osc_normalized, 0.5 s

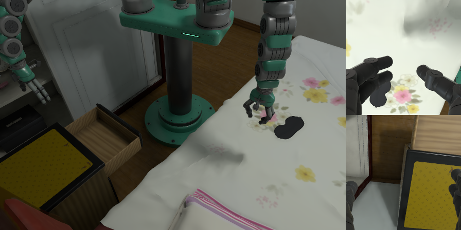R 747 -328 313, 0 0 -100, 11 99 0, 126, tips 0 -75 146, 12 74 147, -12 74 147. L 431 559 240, 1 0 -100, -18 -98 0, 33, tips 0 27 144, 12 -23 145, -12 -23 145. Camera 1240 606 1037, -61 -33 -72, -44 90 -4

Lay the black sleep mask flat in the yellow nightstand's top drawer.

[0.000, 0.000, 0.000, 0.000, 0.000, 0.000, -1.00, 0.000, 0.000, 0.000, 0.000, 0.000, 0.000, 0.000, 0.000, 0.000, -0.608, 0.398, -0.136, 0.002, 0.003, -0.187, 0.33, 0.000, -0.008, 0.000, 0.000, -0.008, 0.001, 0.000, -0.008, 0.001]
